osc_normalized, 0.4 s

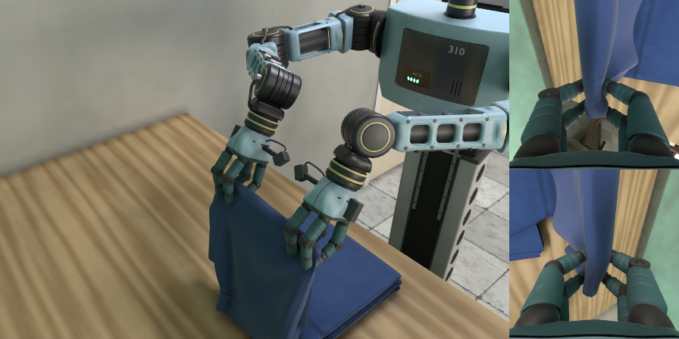R 666 -145 233, 51 -10 -85, 84 -13 52, 3, tips 18 -7 130, 19 13 131, -19 7 131, -19 -11 131. L 707 61 233, 52 -10 -85, -83 16 -53, 3, tips 20 10 128, 19 -9 128, -19 -11 128, -19 5 128. Base. Camera 1172 374 778, -62 -55 -56, -66 75 -1

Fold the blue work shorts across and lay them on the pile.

[-0.080, 0.014, -0.035, -0.005, -0.018, -0.004, 1.00, 0.000, 0.000, 0.000, 0.000, 0.000, 0.000, 0.000, 0.000, 0.000, 0.000, 0.000, 0.000, -0.077, 0.013, -0.040, -0.007, -0.009, 0.003, 1.00, 0.000, 0.000, 0.000, 0.000, 0.000, 0.000, 0.000, 0.000, 0.000, 0.000, 0.000, 0.000, 0.000, 0.000, 0.000]
